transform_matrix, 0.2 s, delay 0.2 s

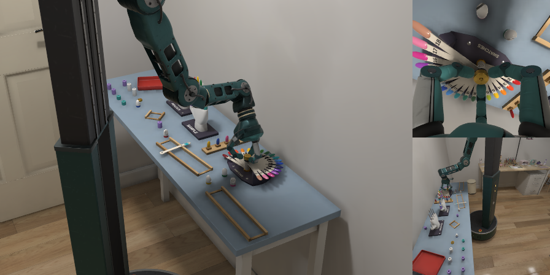R 359 233 833, 0 1 -100, -59 80 1, 29, tips 0 -23 136, 20 11 137, -20 11 136. Base. Camera 444 -1397 1870, -12 85 -50, 99 13 -1
matrix: -0.805 -0.594 -0.004 0.359 -0.594 0.805 0.005 0.233 0.000 0.007 -1.000 0.833; gripper: 0.029; thumb: 0.000 -0.023 0.136; index: 0.020 0.011 0.137; middle: -0.020 0.011 0.136
base: 0.000 0.000 0.000

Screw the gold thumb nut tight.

matrix: -0.001 -1.000 -0.002 0.358 -1.000 0.001 0.003 0.232 -0.003 0.002 -1.000 0.833; gripper: 0.026; thumb: 0.000 -0.020 0.136; index: 0.017 0.009 0.137; middle: -0.017 0.010 0.136
